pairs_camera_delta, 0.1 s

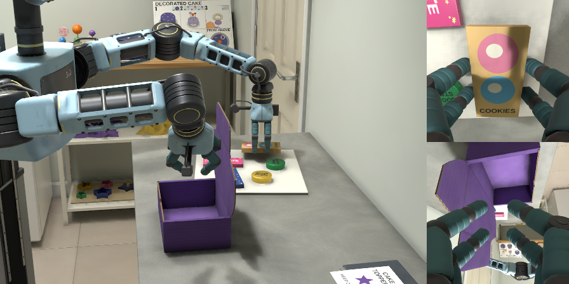R -35 39 1223, 6 50 86, -100 0 7, 20, tips 19 -18 131, 19 18 131, -19 18 131, -19 -18 131. L 141 7 1832, 0 94 34, 6 -34 94, 52, tips 19 34 131, 19 -34 131, -19 -34 131, -19 34 131. Base. Camera 679, 0 -94 -34

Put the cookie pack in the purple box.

R: position x=-1 y=+0 z=+0 rotation rx=+0.0 ry=+0.0 rz=-0.1 thumb thumb_x=+0 thumb_y=+0 thumb_z=+0 index index_x=+0 index_y=+0 index_z=-1 middle middle_x=+0 middle_y=+0 middle_z=-1 ring ring_x=+0 ring_y=+0 ring_z=-1 | L: position x=-52 y=+7 z=-60 rotation rx=+0.0 ry=-0.5 rz=+0.0 grip=-15 thumb thumb_x=+0 thumb_y=-6 thumb_z=-1 index index_x=+0 index_y=+9 index_z=-1 middle middle_x=+0 middle_y=+9 middle_z=-1 ring ring_x=+0 ring_y=-10 ring_z=-1 | base forward=+0 left=+0 turn_left=+0.0
